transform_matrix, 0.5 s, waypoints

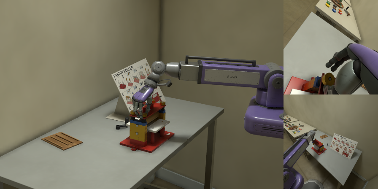R 606 274 1039, 0 0 -100, 43 90 0, 36, tips 6 19 122, 24 69 123, 7 69 122, -8 31 78, -18 32 70. Base. Camera -29 2099 1800, 32 -89 -32, -94 -34 1
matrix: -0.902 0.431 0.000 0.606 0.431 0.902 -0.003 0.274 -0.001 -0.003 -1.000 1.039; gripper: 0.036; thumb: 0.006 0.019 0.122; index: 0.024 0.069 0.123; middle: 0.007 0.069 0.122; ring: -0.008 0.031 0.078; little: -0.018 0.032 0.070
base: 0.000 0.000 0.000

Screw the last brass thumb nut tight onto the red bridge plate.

matrix: -0.901 0.434 -0.005 0.614 0.434 0.901 -0.001 0.252 0.004 -0.003 -1.000 1.040; gripper: 0.029; thumb: 0.015 0.025 0.122; index: 0.023 0.069 0.123; middle: 0.006 0.068 0.123; ring: -0.009 0.031 0.077; little: -0.018 0.032 0.071
base: 0.000 0.000 0.001
